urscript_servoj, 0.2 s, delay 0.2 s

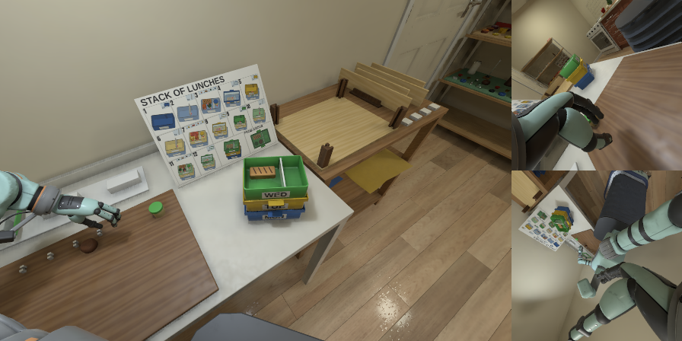R joints 141 135 -75 81 -60 152 -66, 138 -451 630, 38 83 41, -28 53 -80, 81, tips 13 -10 103, 18 89 104, 3 90 105. L joints -28 61 33 104 138 -94 -46, 269 477 91, 5 -9 -99, -48 87 -10, 26, tips 13 -20 104, 20 -58 105, 5 -59 105. Torso joints 246. Base. Head 16 42. Camera 133 24 570, 63 21 -75, 28 -96 -3
servoj([2.4633, 2.3560, -1.3162, 1.4074, -1.0505, 2.6502, -1.1548]) # right
rq_move(0) # right
set_thumb([0.013, -0.010, 0.103]) # right
set_index([0.018, 0.089, 0.104]) # right
set_middle([0.003, 0.090, 0.105]) # right
servoj([-0.4944, 1.0693, 0.5844, 1.8237, 2.4152, -1.6474, -0.7999]) # left
rq_move(174) # left
set_thumb([0.013, -0.020, 0.104]) # left
set_index([0.020, -0.058, 0.105]) # left
set_middle([0.005, -0.059, 0.105]) # left
set_torso([0.246])
set_base([0.000, 0.000, 0.0000])
set_head([0.2809, 0.7272])

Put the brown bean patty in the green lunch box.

servoj([2.4628, 2.3564, -1.3156, 1.4089, -1.0484, 2.6478, -1.1526]) # right
servoj([-0.5577, 1.0643, 0.6555, 1.7303, 2.5022, -1.7395, -0.8777]) # left
rq_move(102) # left
set_thumb([0.013, -0.008, 0.104]) # left
set_index([0.020, -0.070, 0.105]) # left
set_middle([0.005, -0.070, 0.105]) # left
